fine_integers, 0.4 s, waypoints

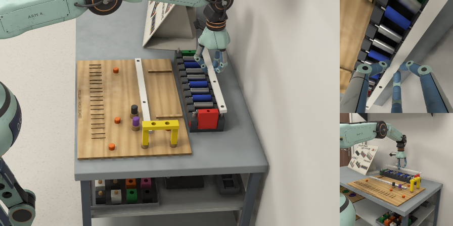R 702 141 949, 5 -1 -100, 100 1 5, 19, tips 0 -22 147, 12 8 145, -12 9 144. Base. Camera 340 -1303 1951, 13 77 -63, 99 -11 6
70189,14057,94918,21869,22037,432,1871,0,-2222,14736,1206,849,14459,-1226,881,14412,0,0,0

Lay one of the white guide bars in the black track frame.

70358,14095,93956,22055,22038,-45,420,0,-851,14169,964,13,14206,-1026,81,14213,-6,-11,0
